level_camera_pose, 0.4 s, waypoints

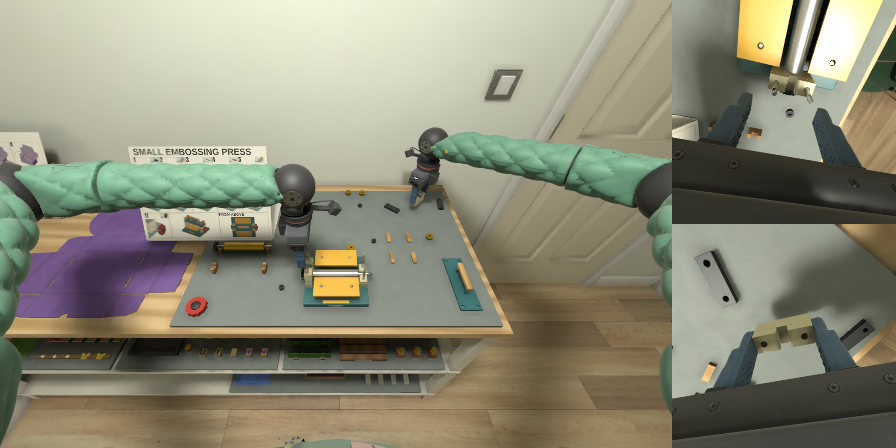R 297 591 733, 0 100 0, 71 -1 70, 58. L -86 522 420, 0 100 0, 0 0 -100, 66. Base. Camera 666, 0 71 71, 100 0 0
R574648433500600500571499570058 L479630355500600500500500400066 B500500500

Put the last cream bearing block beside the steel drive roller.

R554638405500600500549500587043 L450635370500600500500500400041
